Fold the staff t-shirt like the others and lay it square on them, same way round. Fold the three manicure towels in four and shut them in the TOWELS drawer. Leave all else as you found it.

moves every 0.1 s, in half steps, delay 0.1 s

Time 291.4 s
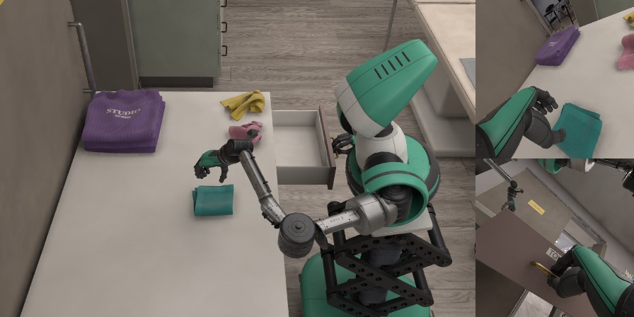C542 R601862667407538501462407499000t516538623i521549625m505548623r487551622l472551609e641788676 L483805568497600502581504442044t515482624i521424625m504424625r488423622l472422609e539771475

R521494503
R521494503e513494495
R521494503e515494494
R521494503e513494495
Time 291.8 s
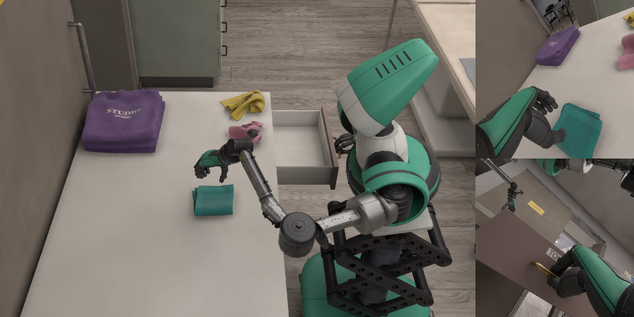C542 R604862667407537501463407499000t516538623i521549625m505548623r487551622l472551609e643788675 L483805568497600502581504442044t515482624i521424625m504424625r488423622l472422609e539771475

R521494503e509494496
R521494503e509494496
R519494503e509496496
R519494503e509494496
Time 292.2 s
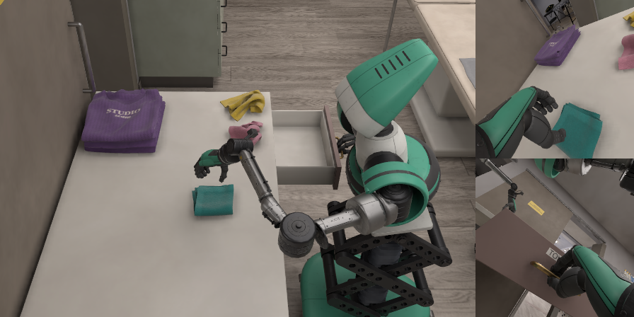C542 R607862667407537501463407500000t516538623i521549625m505548623r487551622l472551609e645788673 L483805568497600502581504442044t515482624i521424625m504424625r488423622l472422609e539771475

R521494503e513494493
R521494503e513494493
R521494503e513494493
R521494503e513494493
